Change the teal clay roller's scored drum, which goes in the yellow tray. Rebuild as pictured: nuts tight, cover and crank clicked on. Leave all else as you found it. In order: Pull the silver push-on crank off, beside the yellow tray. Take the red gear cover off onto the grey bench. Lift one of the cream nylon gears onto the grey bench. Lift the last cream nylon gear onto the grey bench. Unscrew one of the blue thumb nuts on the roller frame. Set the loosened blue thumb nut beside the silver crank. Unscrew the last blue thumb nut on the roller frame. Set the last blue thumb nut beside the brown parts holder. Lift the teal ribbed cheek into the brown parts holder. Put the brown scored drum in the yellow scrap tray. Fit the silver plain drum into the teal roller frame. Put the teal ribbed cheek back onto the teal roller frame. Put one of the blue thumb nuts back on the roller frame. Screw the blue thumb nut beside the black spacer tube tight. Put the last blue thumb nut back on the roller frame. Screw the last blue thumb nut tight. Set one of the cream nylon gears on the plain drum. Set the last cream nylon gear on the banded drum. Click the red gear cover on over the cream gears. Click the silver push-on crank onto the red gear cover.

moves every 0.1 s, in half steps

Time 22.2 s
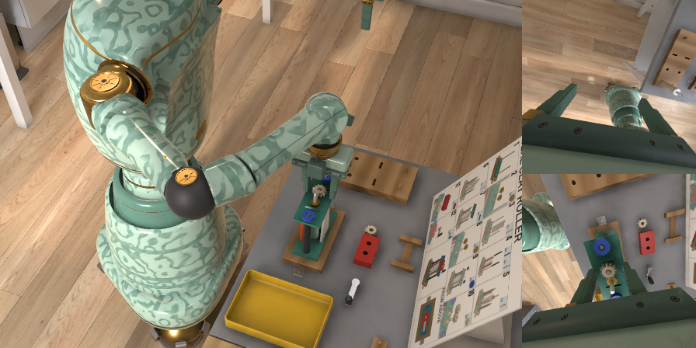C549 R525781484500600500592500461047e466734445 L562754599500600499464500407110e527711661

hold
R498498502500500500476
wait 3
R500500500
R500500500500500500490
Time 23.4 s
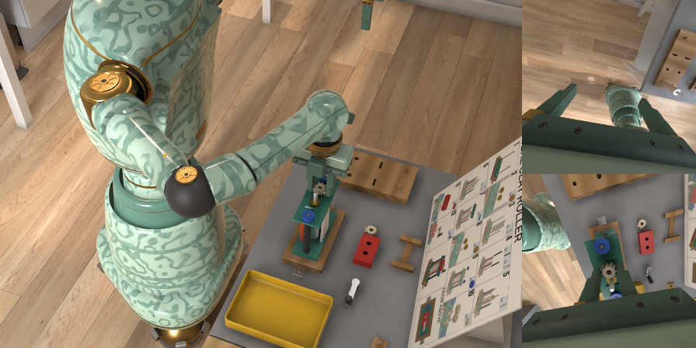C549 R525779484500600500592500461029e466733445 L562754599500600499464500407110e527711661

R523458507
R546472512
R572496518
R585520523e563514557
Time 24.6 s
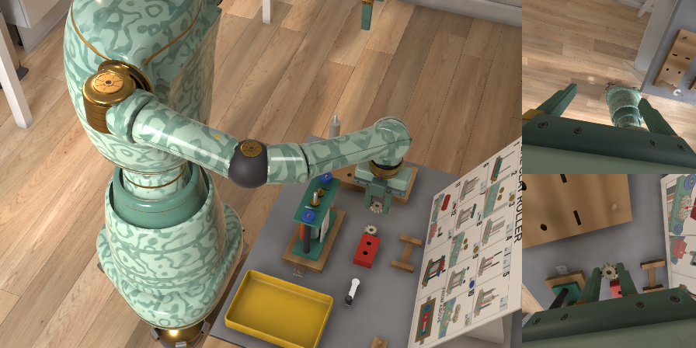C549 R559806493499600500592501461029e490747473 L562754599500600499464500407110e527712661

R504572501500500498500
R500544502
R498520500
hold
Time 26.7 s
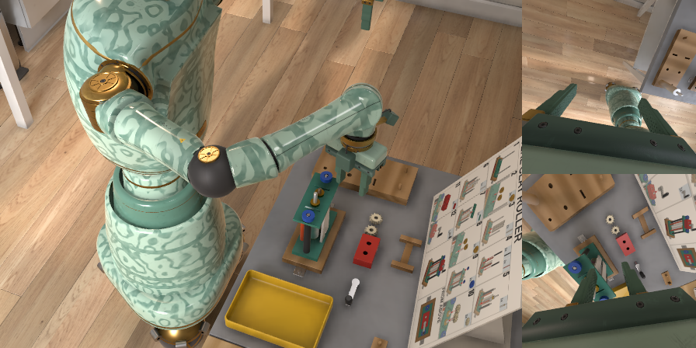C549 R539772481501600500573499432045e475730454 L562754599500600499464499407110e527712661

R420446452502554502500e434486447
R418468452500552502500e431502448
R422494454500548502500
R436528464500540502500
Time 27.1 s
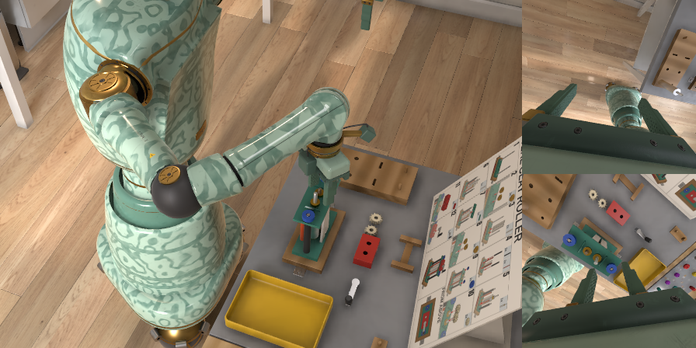C549 R522767471501600500544499410045e461729443 L562754599500600499464499407110e527712661

R458558475500530502500
R476568487500520500500
R491558496
R496536499
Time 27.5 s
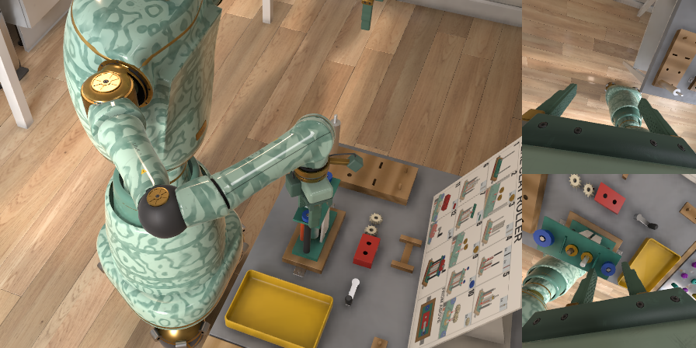C549 R518780468501600500533499406045e454738438 L562754599500600499464500407110e527712661

hold
R500500502500500500470
hold
R500500500
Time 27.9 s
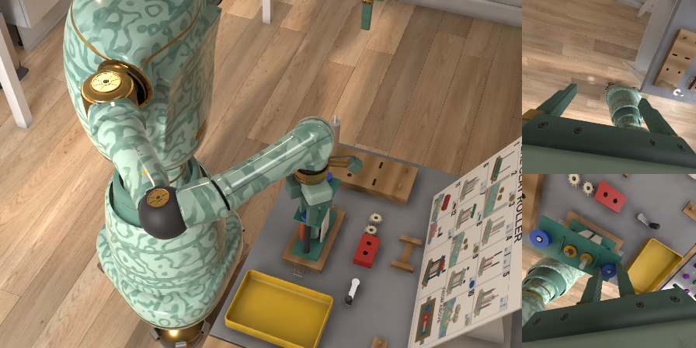C549 R518781468500600500533500406025e454739438 L562754599500600499464500407110e527711661

hold
R500500500500476500500
R500500500500432502500
R500500500500400502500
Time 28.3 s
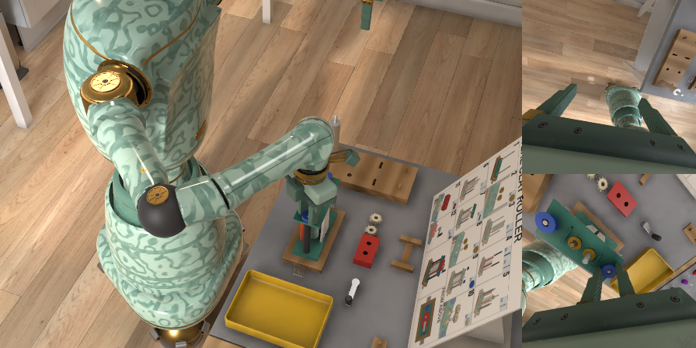C549 R518781468500600499562499421025e454737438 L561754599500600499464500407110e527711661

R498500500502390502500
R498500500502388502500
R498500500501388504500
R498500500499388504500
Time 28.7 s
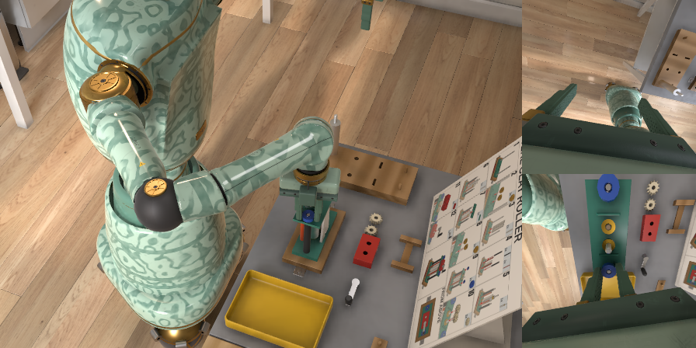C549 R518781468501600500599499483025e453733438 L562754599500600499464500407110e527711661

R498500500499390504500
R498500500499414504500
R498500500500458502500
hold
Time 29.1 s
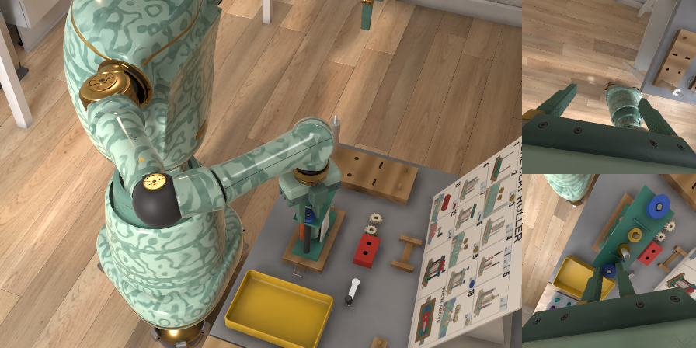C549 R519781468501600500591499541025e453730438 L562754599500600499464500407110e527711661

hold
R498500500500500502519
hold
hold
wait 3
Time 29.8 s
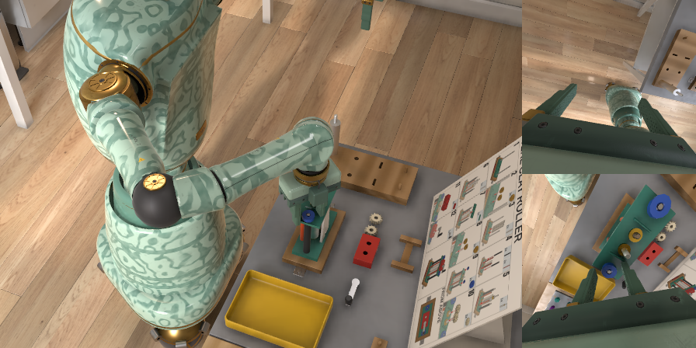C549 R518781468501600500591499542044e453730438 L562754599500600499464500407110e527711661

R498498500500508502500
R500498502500546500500e504510501
R498498502500588498500
R489498504498606498500
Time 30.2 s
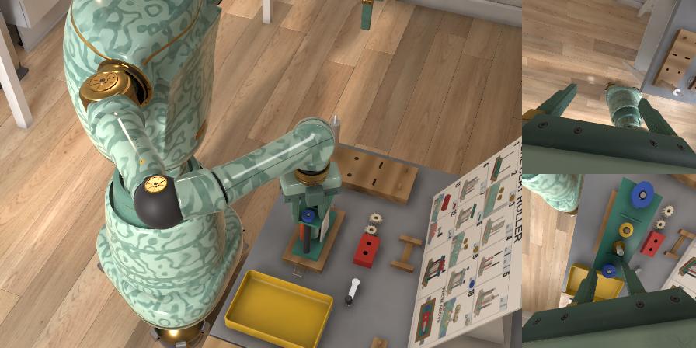C549 R518781468500600500600500509044e453732438 L562754599500600499464500407110e527711661

R481498510498602500500
R490498518500566500500
R499498524
R491498531
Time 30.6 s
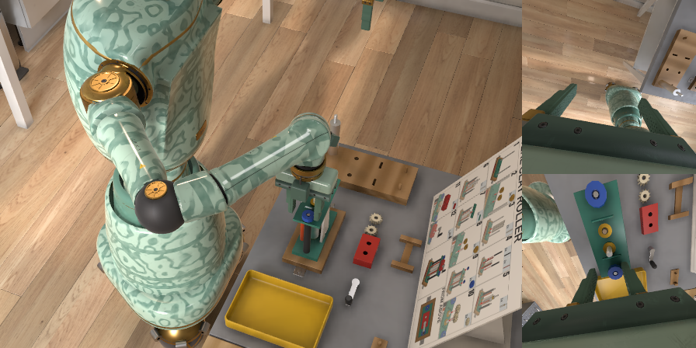C549 R517781471500600500592500461045e454734438 L562754598500600499464500407110e527711661

R481498533
R465498527
R457498511502500502500
R463500490
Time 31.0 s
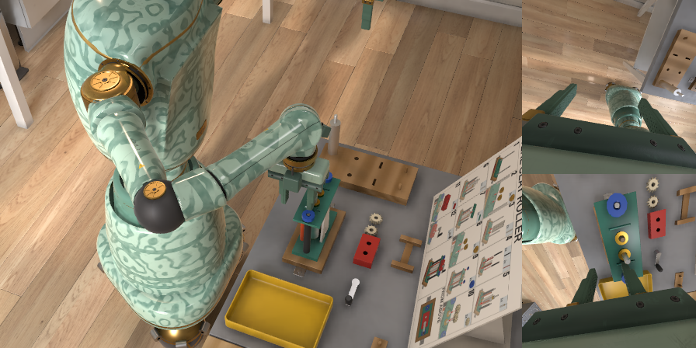C549 R512781477501600500592499462044e452735438 L562754599500600499464499407110e527711661

R474500476
R482500468
R491500467
R499500469
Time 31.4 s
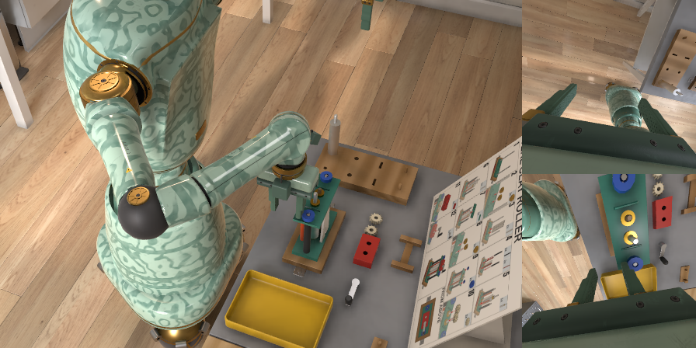C549 R508781471500600501592500461043e446734435 L561754599500600499464500407110e527711661

R509500467
R522500472
R532500482
R533500501
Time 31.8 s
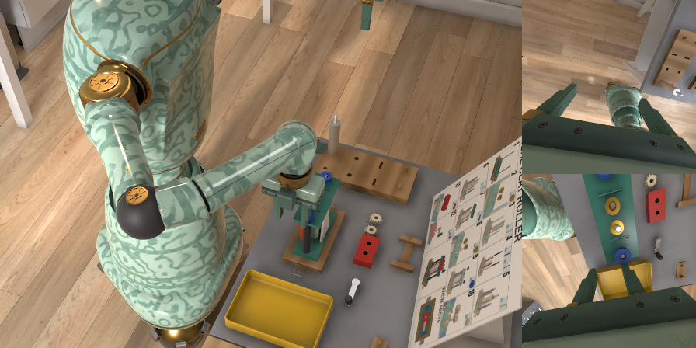C549 R511781466500600500592500460043e447734435 L561754598500600499464500407110e527711661

R531500517
R524500530
R513500536
R503498533
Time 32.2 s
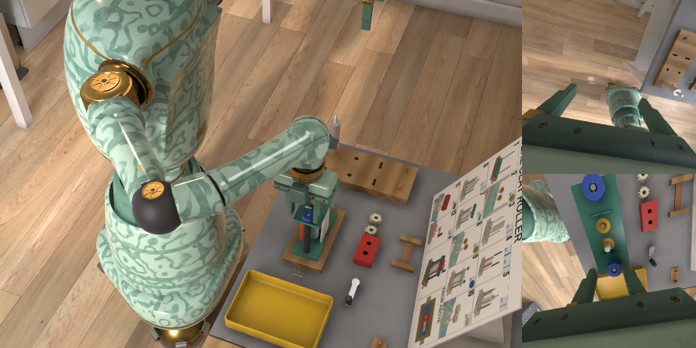C549 R516781470500600499592500460044e453734438 L562754599500600499464500407110e527711661

R497498534
R483498531
R467498528
R459498511
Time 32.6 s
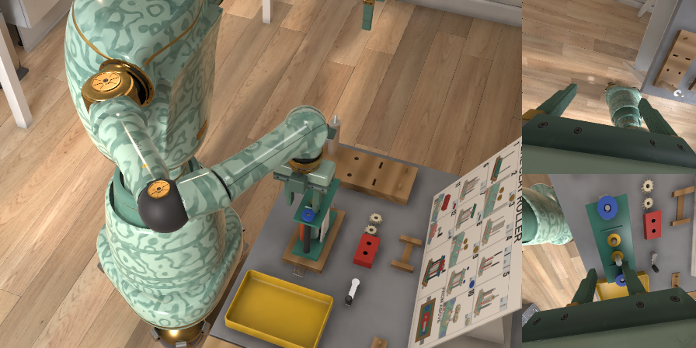C549 R516781475501600499592499462045e454734438 L562754599500600499464500407110e527711661

R463500492
R472500478
R482500468
R491500465
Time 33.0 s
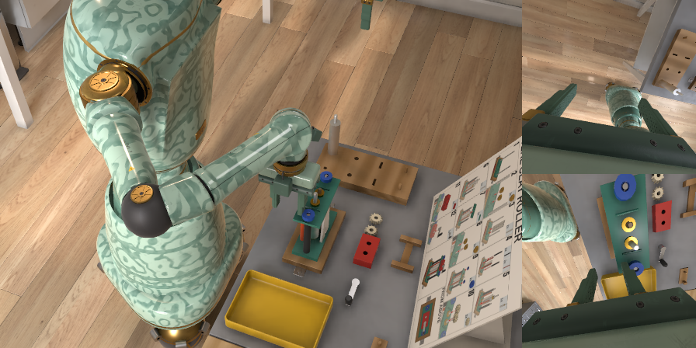C549 R508781473500600500592500461043e447734436 L561754599500600499464500407110e527711661

R495500468
R509500469
R520500472
R532502484
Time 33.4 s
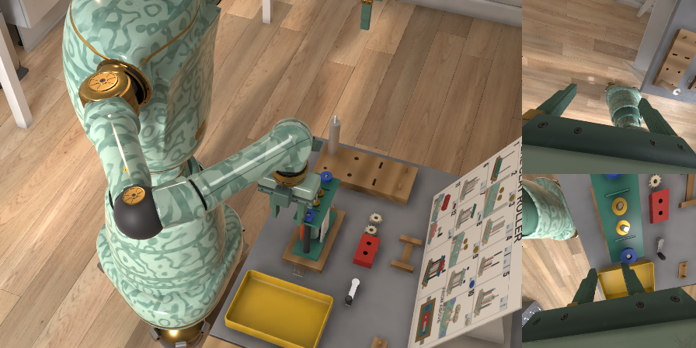C549 R509781467500600500592500461044e445734435 L561754598500600499464500407110e527711661

R535500497
R530500515
R523500527
R513500536
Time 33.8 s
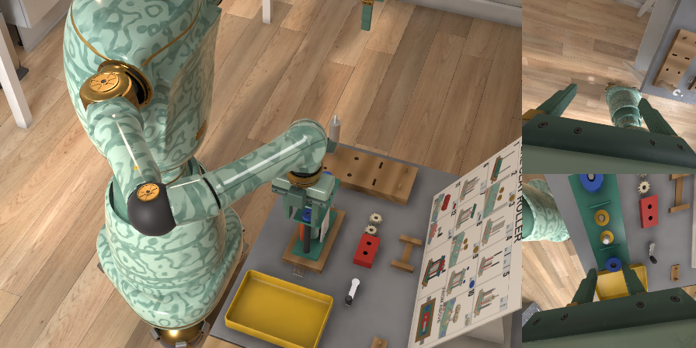C549 R516781468500600500592500461044e451734437 L562754598500600500464500407110e527711661

R505498534e521510509
R497498532
R491500533
R499500522
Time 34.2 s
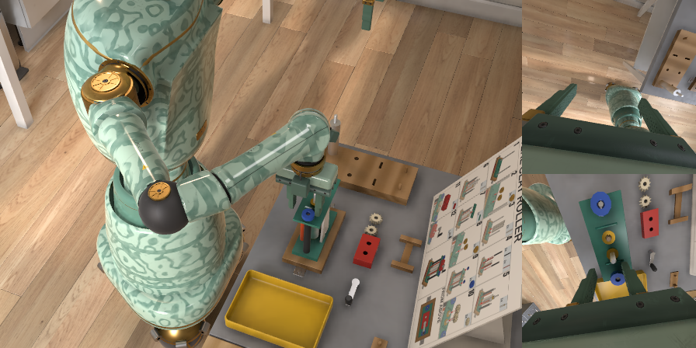C549 R517781473501600499592499461045e455735439 L562754599500600499464500407110e527711661

R514500503500508500500
R516500473500546500500
R504500454500578500500
R495500466500558500500
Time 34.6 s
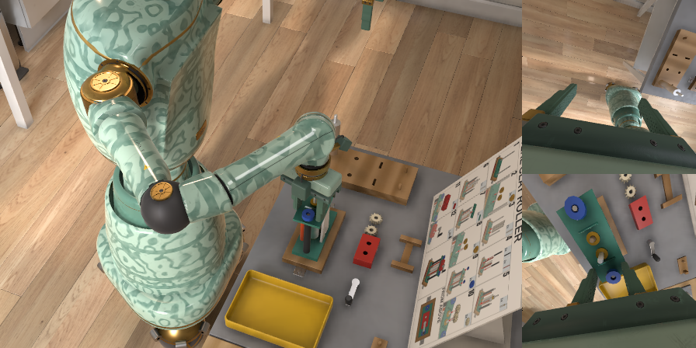C549 R519781470500600500576500435044e455736439 L562754599500600499464500407110e527711661

R495500487500522500500
hold
hold
hold
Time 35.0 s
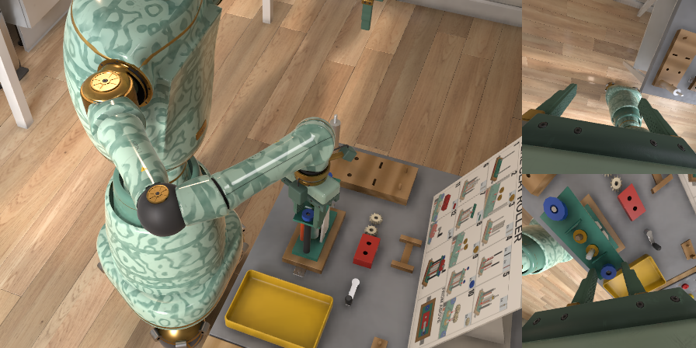C549 R518781468500600500569500428044e454736438 L562754599500600499464500407110e527711661

hold
R500498502
R500498502
hold
R498498502
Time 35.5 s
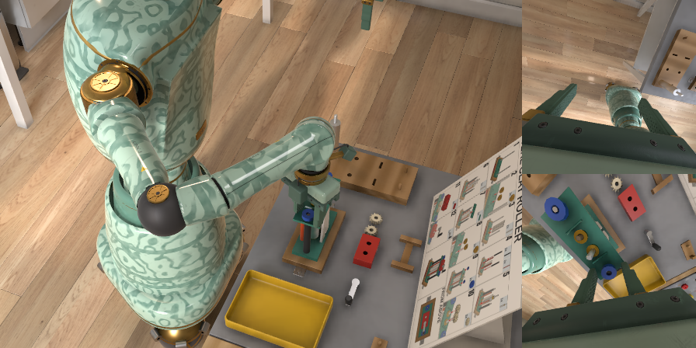C549 R518781468500600500569500428044e454736438 L562754599500600499464500407110e527711661

hold
hold
R500498500500500500471
hold
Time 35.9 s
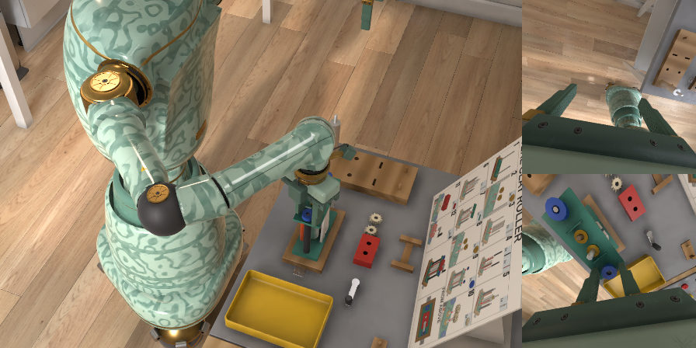C549 R518781468500600500569500428025e454736438 L562754599500600499464500407110e527711661

hold
hold
R498498500500476500500
R498498500500436500500
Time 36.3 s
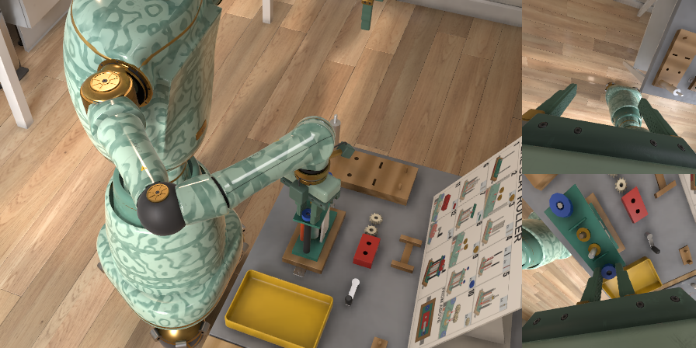C549 R518781468500600500579500438025e454736438 L562754599500600499464500407110e527711661

R498496500500410500500
R498496500500402502500
R498496500500400502500
R498496500502398502500
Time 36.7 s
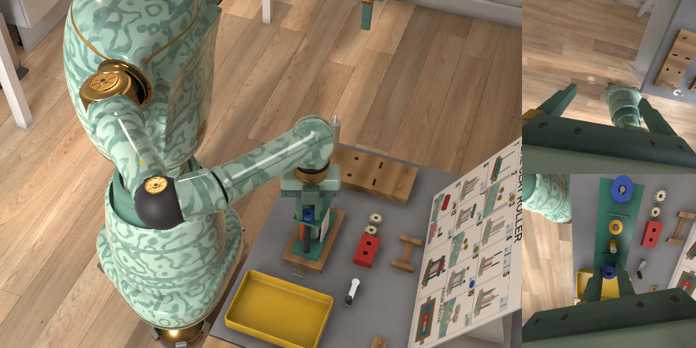C549 R518780468500600499600500497025e454732438 L562754599500600499464500407110e527711661

R498496500502422502500
R498496502500462500500
hold
R498498500
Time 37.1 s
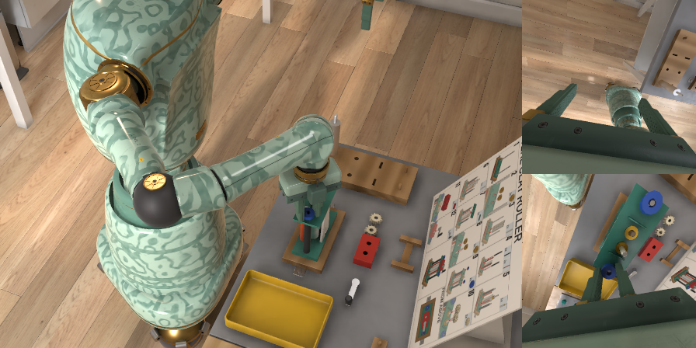C549 R518780468501600500594499533025e453730438 L562754599500600499464500407110e527711661

hold
hold
R502478498500508500500
R509462496500516500500
R531466488500532500500
